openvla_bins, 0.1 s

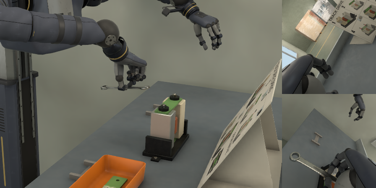R -35 -12 1345, 7 93 35, 53 -33 78, 2, tips 18 33 106, 19 57 108, 7 45 64, -10 42 58, -21 42 52. L 257 -178 1693, 30 92 24, -61 -1 79, 34, tips 15 -23 124, 24 -71 125, 6 -72 125, -10 -40 66, -22 -39 59. Base. Camera 585, 3 -95 -32

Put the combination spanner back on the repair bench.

126 131 136 129 141 130 1 128 128 128 128 128 128 128 128 128 128 128 128 128 128 128 128 128 128 128 128 128 89 128 128 128 128 128 128 128 128 128 128 128 128 128 128 128 128 128 128
